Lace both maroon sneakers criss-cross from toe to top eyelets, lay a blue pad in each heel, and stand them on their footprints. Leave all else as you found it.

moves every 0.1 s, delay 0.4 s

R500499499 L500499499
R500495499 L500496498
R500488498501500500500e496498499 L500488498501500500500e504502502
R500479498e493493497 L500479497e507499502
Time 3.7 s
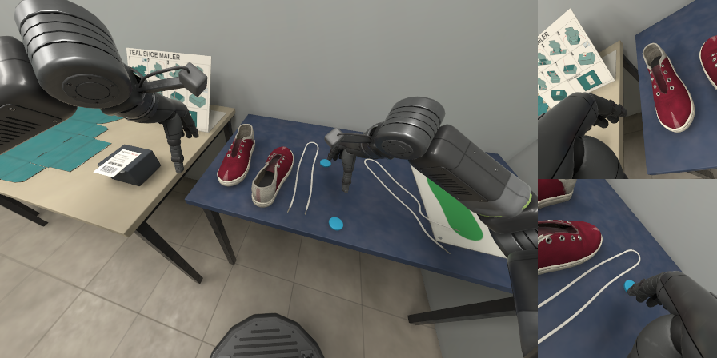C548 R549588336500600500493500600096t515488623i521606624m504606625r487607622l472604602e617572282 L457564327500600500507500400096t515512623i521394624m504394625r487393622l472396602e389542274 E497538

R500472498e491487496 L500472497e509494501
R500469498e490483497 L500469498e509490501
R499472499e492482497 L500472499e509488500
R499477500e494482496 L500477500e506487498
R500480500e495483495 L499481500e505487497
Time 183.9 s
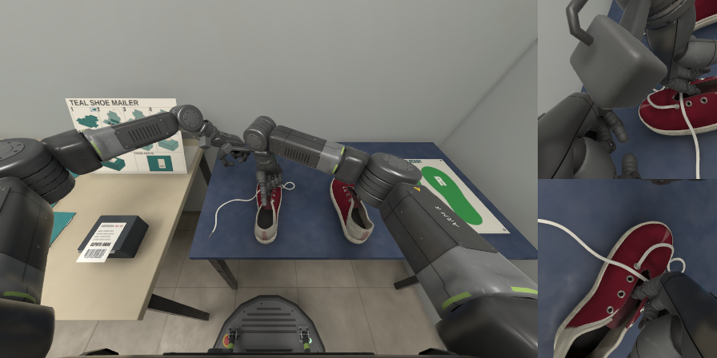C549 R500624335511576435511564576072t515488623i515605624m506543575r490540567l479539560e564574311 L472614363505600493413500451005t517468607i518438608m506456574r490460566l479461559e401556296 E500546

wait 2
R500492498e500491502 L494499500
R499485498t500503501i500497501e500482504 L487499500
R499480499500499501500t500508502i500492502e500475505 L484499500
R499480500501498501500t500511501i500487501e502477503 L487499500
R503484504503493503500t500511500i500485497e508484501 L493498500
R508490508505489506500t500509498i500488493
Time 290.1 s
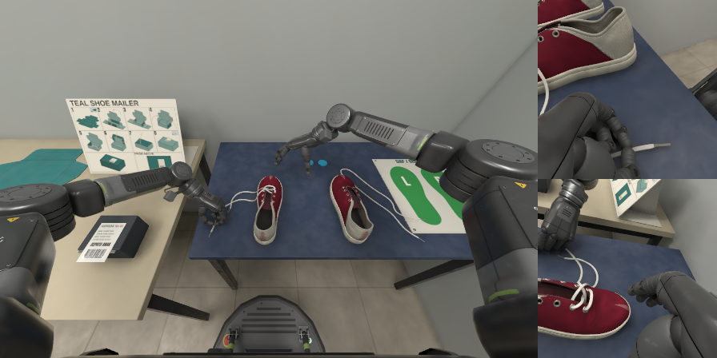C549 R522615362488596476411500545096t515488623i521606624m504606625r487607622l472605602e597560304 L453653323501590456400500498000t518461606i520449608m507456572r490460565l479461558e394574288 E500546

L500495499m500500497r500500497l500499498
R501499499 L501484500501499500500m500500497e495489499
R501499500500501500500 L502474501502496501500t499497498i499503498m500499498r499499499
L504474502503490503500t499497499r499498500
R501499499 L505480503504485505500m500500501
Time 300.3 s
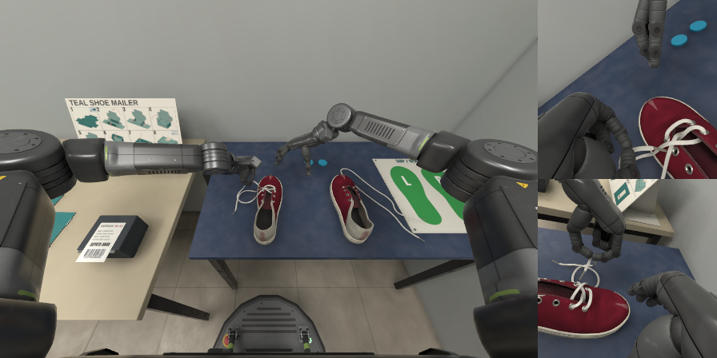C549 R522615362487596476411500546096t515488623i521606624m504606625r487607622l472605602e598559304 L486626354521597494477499403000t518461607i519449608m507457568r490459560l478460554e404553298 E500546

L500499500500501499500
L500499499
hold
hold
hold
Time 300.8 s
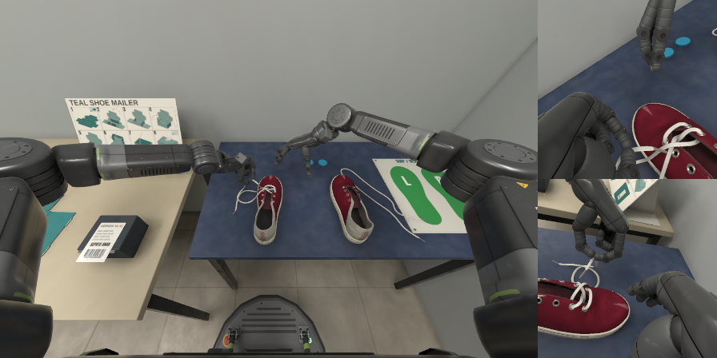C549 R522615362487596476411500546096t515488623i521606624m504606625r487607622l472605602e598559304 L486626355533594490470500405000t518461607i519449608m507457568r490459560l478460554e400555296 E500546

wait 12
L502500498
L503502498
L504503498
L504502498
L503501498
hold
hold
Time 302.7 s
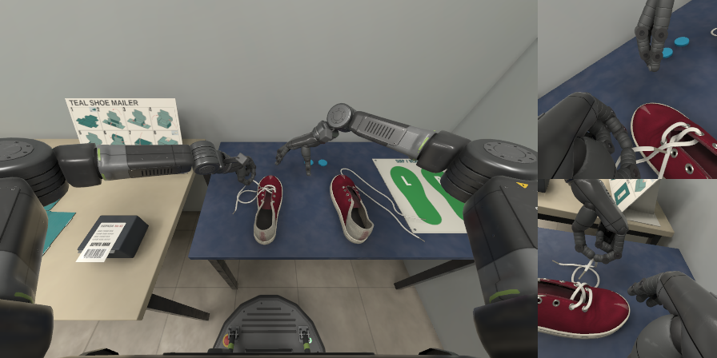C549 R522615362487596476411500546096t515488623i521606624m504606625r487607622l472605602e598559304 L486627355533594489469500405000t518461607i519449608m507457568r490459560l478460554e400556296 E500546

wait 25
L501501498
L502502497
L503503496
L503502497
L502501498
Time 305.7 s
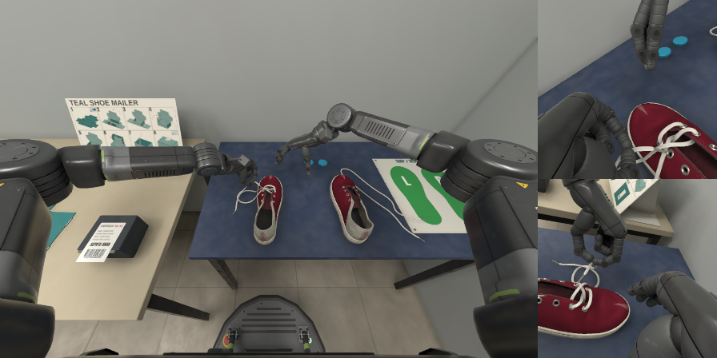C549 R522615362487596476411500546096t515488623i521606624m504606625r487607622l472605602e598559304 L487628355533594490469500405000t518461607i519449608m507457568r490459560l478460554e401557296 E500546

hold
hold
hold
hold
hold
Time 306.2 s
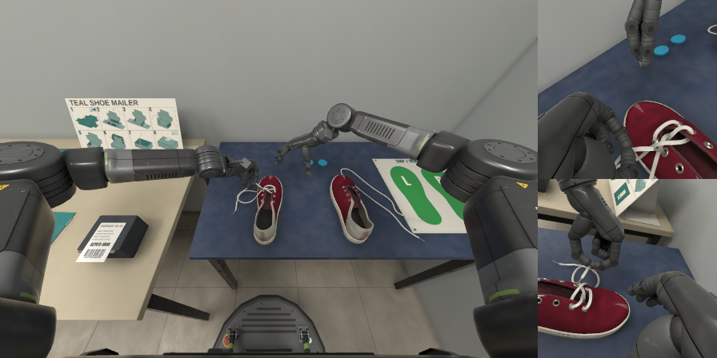C549 R522615362487596476411500546096t515488623i521606624m504606625r487607622l472605602e598559304 L488629354533594489469500405000t518461607i519449608m507457568r490459560l478460554e401558297 E500546

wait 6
R498500491504498499500 L501499496502497502500
R496501481508496497500 L501498495504494504500
R494502470512493496500 L501498494503493503500e501503500
R493502464515492495500 L500499496501494501500
R492504461517491495500e518486488 L500501497498498498500
R491505460517491495500 L500503499496501496500
R491505460517491495500
R491504460517491494500
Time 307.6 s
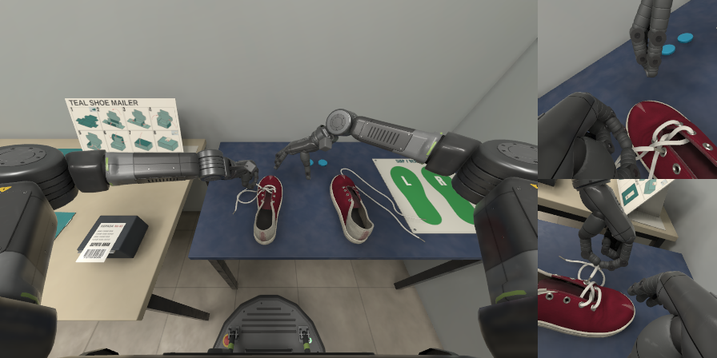C549 R521616356491598484409499541096t515488623i521606624m504606625r487607622l472605602e602558301 L489629353530595495475502403000t518461607i519449608m507457568r490459560l478460554e401559296 E500546

R491504460517491494500 L500499499500500499500
R492505460517491494500
R492507461517491495500
R493510465516491495500
R495520482512494497500
